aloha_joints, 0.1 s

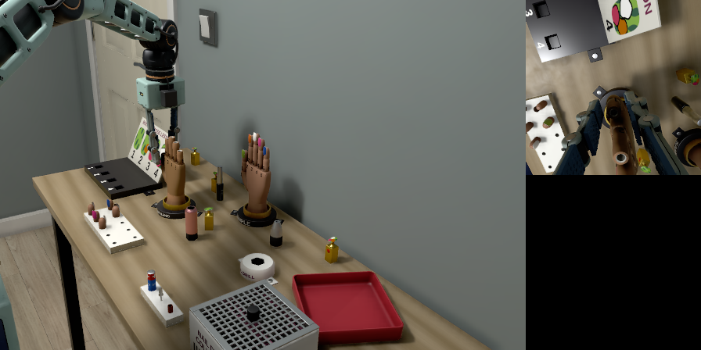R joints -51 64 -20 50 19 68 123, 523 459 130, 0 0 -100, 100 2 0, 32. Torso joints 402. Base. Camera 65 -604 575, 53 75 -40, 82 -57 3
[-0.892, 1.116, -0.348, 0.870, 0.335, 1.195, 2.155, 0.23, 0.402, 0.000, 0.000, 0.000]

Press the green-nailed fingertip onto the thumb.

[-0.891, 1.105, -0.350, 0.853, 0.332, 1.222, 2.160, 0.23, 0.402, 0.000, 0.000, 0.000]
